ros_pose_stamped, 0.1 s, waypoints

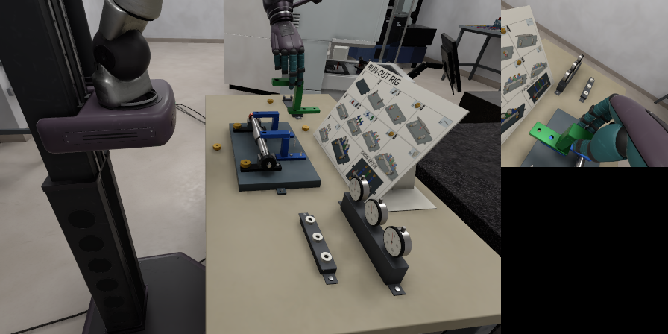R 473 20 1117, 17 4 -99, -7 -100 -6, 16, tips 16 37 126, 22 68 128, 1 67 132, -10 40 66, -21 39 60. Base. Camera 186 -699 1331, 20 81 -55, 98 -22 4
pose: {position: {x: 0.4731, y: 0.0199, z: 1.1169}, orientation: {x: -0.996, y: 0.039, z: -0.083, w: 0.025}}
gripper: {position: 0.0159}
thumb: {thumb_x: 0.0159, thumb_y: 0.0366, thumb_z: 0.1261}
index: {index_x: 0.0218, index_y: 0.0676, index_z: 0.1277}
middle: {middle_x: 0.0011, middle_y: 0.0675, middle_z: 0.1320}
ring: {ring_x: -0.0095, ring_y: 0.0403, ring_z: 0.0661}
little: {little_x: -0.0215, little_y: 0.0393, little_z: 0.0600}
base: {forward: 0.0000, left: 0.0000, turn_left: 0.000}

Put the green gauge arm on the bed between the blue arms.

pose: {position: {x: 0.4524, y: 0.0641, z: 1.0428}, orientation: {x: -0.994, y: 0.065, z: -0.069, w: 0.049}}
gripper: {position: 0.0022}
thumb: {thumb_x: 0.0170, thumb_y: 0.0705, thumb_z: 0.1113}
index: {index_x: 0.0207, index_y: 0.0495, index_z: 0.1226}
middle: {middle_x: 0.0029, middle_y: 0.0520, middle_z: 0.1270}
little: {little_x: -0.0214, little_y: 0.0393, little_z: 0.0600}
base: {forward: 0.0005, left: 0.0001, turn_left: 0.001}
